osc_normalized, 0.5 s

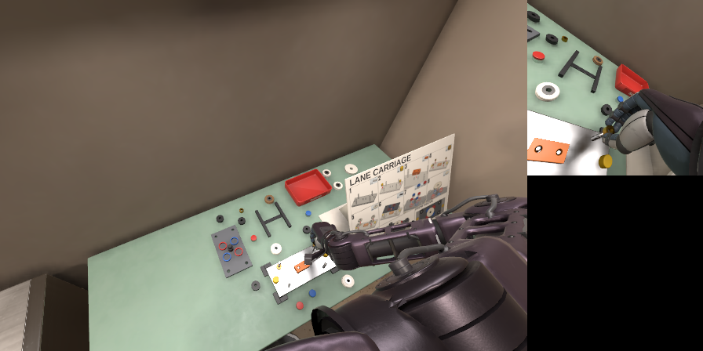R 307 -304 71, 0 0 -100, 94 -34 0, 8, tips 13 27 104, 20 49 106, 5 47 106, -8 35 50, -18 34 45. Base. Camera 118 -37 757, 56 -27 -78, -44 -90 0

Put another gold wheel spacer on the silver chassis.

[0.002, 0.004, -0.075, 0.000, 0.000, 0.000, 1.00, 0.000, 0.000, 0.000, 0.000, 0.000, 0.000, 0.000, 0.000, 0.000, 0.000, 0.000, 0.000, 0.000, 0.000, 0.000, 0.000, 0.000, 0.000]
